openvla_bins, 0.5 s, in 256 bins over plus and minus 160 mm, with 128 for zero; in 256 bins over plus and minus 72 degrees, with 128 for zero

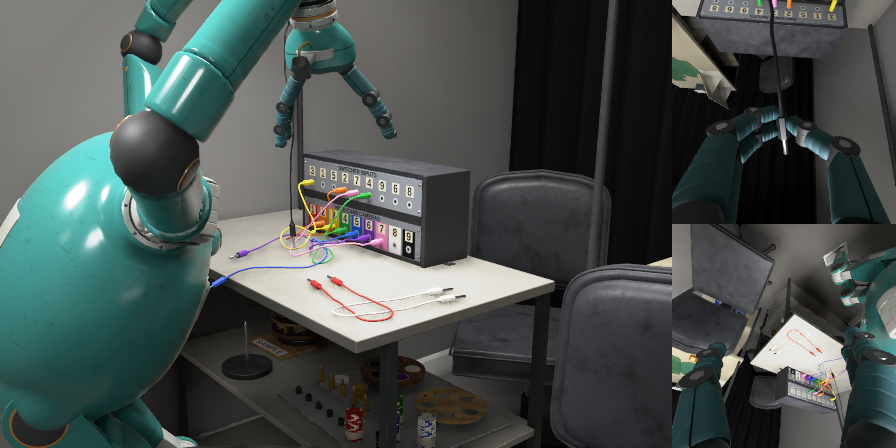R -3 -126 956, 16 84 52, -96 1 28, 126, tips 0 -75 146, 12 74 147, -12 74 147. L -111 -491 1675, 63 49 60, -61 -18 78, 6, tips 0 10 144, 12 -13 146, -12 -13 147. Base. Camera 490, 0 -97 -23

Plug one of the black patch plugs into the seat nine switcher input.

128 128 128 128 128 128 255 128 128 128 128 128 128 128 128 128 128 128 128 128 128 128 0 128 128 128 128 128 128 128 128 128 128 128 128
